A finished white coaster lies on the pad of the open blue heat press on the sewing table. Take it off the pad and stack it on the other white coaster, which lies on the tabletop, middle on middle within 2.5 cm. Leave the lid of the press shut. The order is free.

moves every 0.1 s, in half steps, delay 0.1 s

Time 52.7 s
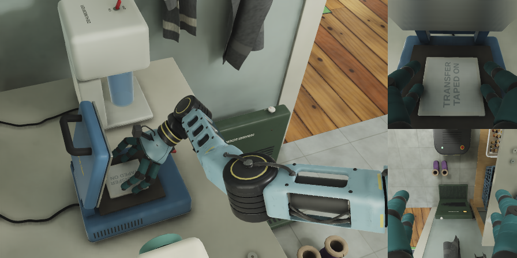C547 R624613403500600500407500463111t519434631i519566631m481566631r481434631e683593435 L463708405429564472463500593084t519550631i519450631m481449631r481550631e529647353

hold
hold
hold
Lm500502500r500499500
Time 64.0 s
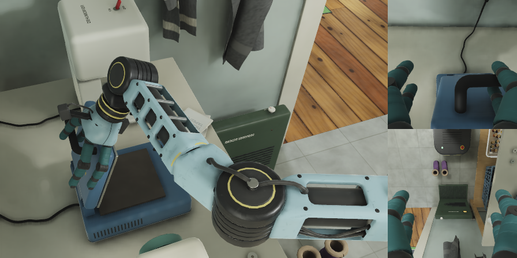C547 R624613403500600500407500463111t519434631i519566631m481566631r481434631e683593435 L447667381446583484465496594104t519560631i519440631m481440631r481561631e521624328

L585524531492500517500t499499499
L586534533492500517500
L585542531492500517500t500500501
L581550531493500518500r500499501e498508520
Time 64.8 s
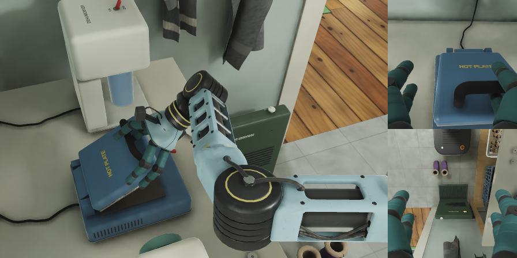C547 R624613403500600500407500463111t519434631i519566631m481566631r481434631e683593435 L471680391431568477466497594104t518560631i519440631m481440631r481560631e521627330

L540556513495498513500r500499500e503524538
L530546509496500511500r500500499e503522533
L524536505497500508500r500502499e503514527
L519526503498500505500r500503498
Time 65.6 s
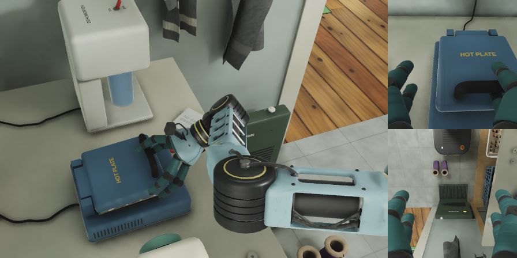C547 R624613403500600500407500463111t519434631i519566631m481566631r481434631e683593435 L480694395424560474466498594104t518560631i519440631m481440631r481561630e522632339

L506504499501500502500r500500502
L504504500501500502500r500498503
L504502500r500497502
L504504500501500502500r500497501
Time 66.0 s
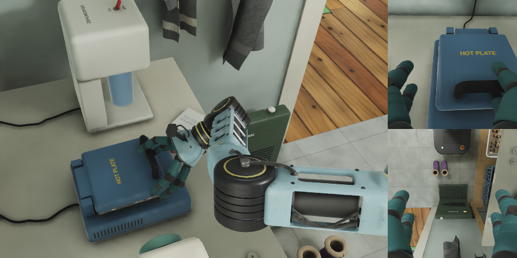C547 R624613403500600500407500463111t519434631i519566631m481566631r481434631e683593435 L481695395423559474466498594104t518560631i519440631m481440631r481561632e522632339

L504504498r500497500
L504504498r500501498
L504504498501498502500r500505497
L506502498r500505496
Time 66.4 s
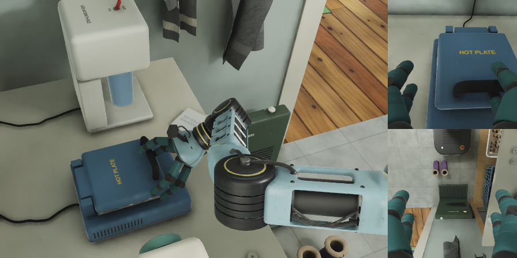C547 R624613403500600499407500463111t519434631i519566631m481566631r481434631e683593435 L481696396423558474467498594104t518560631i519440631m481440631r481559632e522632340

L506502498499500503500r500505497
L504502500
L504502500r500502500
Lr500499502
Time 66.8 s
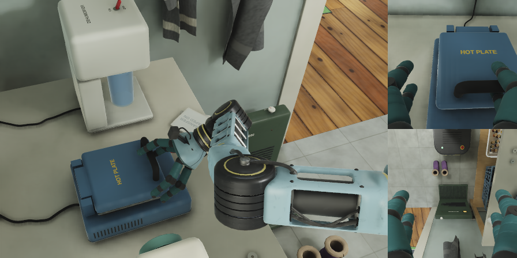C547 R624613403500600500407500463111t519434631i519566631m481566631r481434631e683593435 L481697395423558474466498594104t518560631i519440631m481440631r481563629e522633340

Lr500495504
Lr500497502
hold
hold
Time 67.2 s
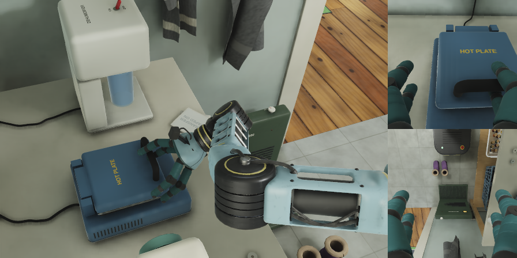C547 R624613403500600500407500463111t519434631i519566631m481566631r481434631e683593435 L481698396422557474466498594104t518560631i519440631m481440631r481560632e522633341

L517490504t500506499i500494499m500494500r500506499
L532480508501498502500
L546468515i500495500
L553460516t500501500
L555446517
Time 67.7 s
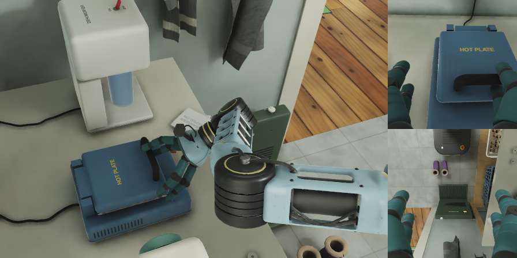C547 R624613403500600500407500463111t519434631i519566631m481566631r481434631e683593435 L486695397422557474466497594112t518566630i519434631m481434631r481566631e522633342

L555432517
L554420518
L549416518
L542424517
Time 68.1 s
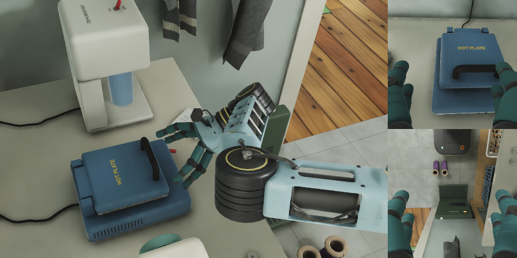C547 R624613403500600499407500463111t519434631i519566631m481566631r481434631e683593435 L495684400422557474466497594112t518566631i519434631m481434631r481566631e522630343

L533440512e501480513
L522462506e501482513
hold
hold
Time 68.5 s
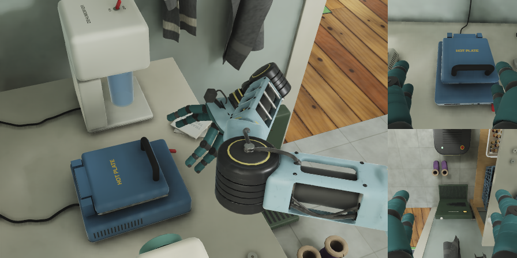C547 R624613403500600499407500463111t519434631i519566631m481566631r481434631e683593435 L500675402422557474466497594112t518566631i519434631m481434631r481566631e522627345

hold
hold
hold
hold
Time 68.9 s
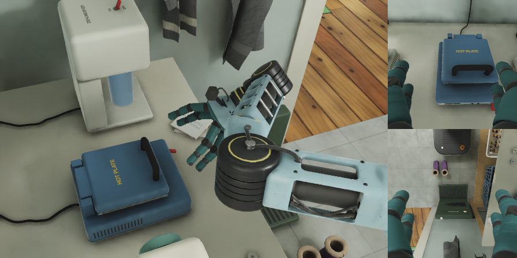C547 R624613403500600500407500463111t519434631i519566631m481566631r481434631e683593435 L500675402422557473466497594112t518566631i519434631m481434631r481566631e522627345

hold
hold
hold
hold
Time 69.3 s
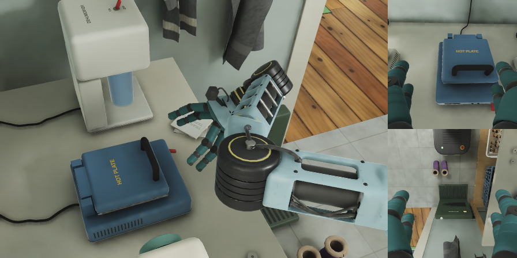C547 R624613403500600500407500463111t519434631i519566631m481566631r481434631e683593435 L500675402422557473466497594112t518566631i519434631m481434631r481566631e522627345

hold
hold
hold
hold
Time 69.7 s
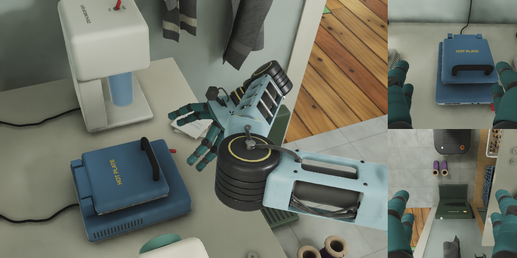C547 R624613403500600500407500463111t519434631i519566631m481566631r481434631e683593435 L500675402422557473466497594112t518566631i519434631m481434631r481566631e522627345

done
